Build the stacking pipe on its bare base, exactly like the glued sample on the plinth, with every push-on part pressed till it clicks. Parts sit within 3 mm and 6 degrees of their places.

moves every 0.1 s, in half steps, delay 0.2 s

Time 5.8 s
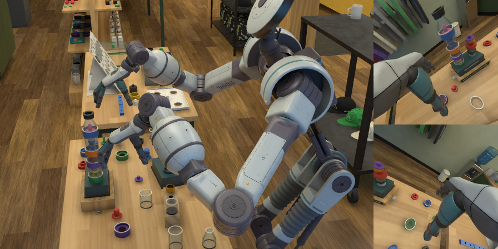C527 R413718723500600500400500494119t521486652i530630654m506630655e511727786 L439722603501600500600499506119t522514652i530370654m506370654e527716521

hold
Re501484514
Re503460536
R500498500e504442550
Re504438550
Re506438549
Re506438545
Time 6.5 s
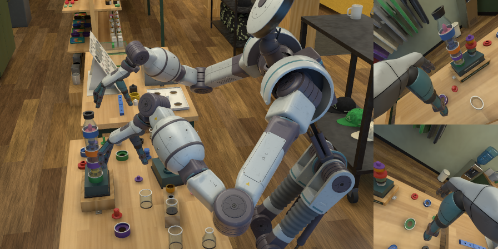C527 R413717723500600501400500494119t521486652i530630654m506630655e512720792 L439722603501600500600499506119t522514652i530370654m506370654e527716521

Re505438541
Re505440535
Re504440530
Re504440528
Re504442526
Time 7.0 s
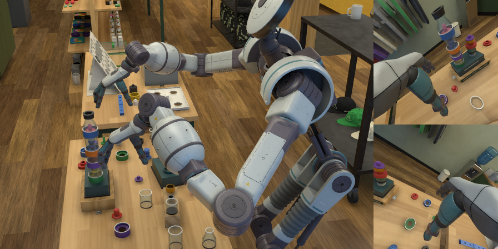C527 R413718723500600501400500494119t521486652i530630654m506630655e513703803 L438722603501600500600499506119t522514652i530370654m506370654e527716521

Re502444522
R500498502e503446518
Re503448516
R498498502500500502500
hold
